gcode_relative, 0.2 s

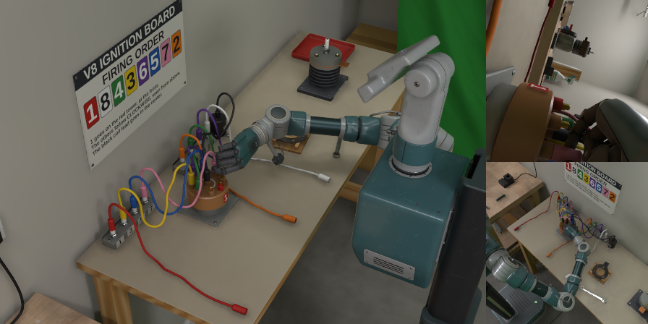R 563 -104 107, 78 56 -28, -52 83 21, 2, tips 14 35 105, 19 58 108, 7 45 63, -11 43 56, -22 42 51. Base. Camera -128 1003 1209, 36 -68 -64, -88 -48 0

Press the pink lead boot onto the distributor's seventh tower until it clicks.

G91 G1 X0.6 Y-0.2 Z2.5 A-1.9 B-1.3 C0.0 S0.0
M100 (thumb) -1.5 0.1 -0.7
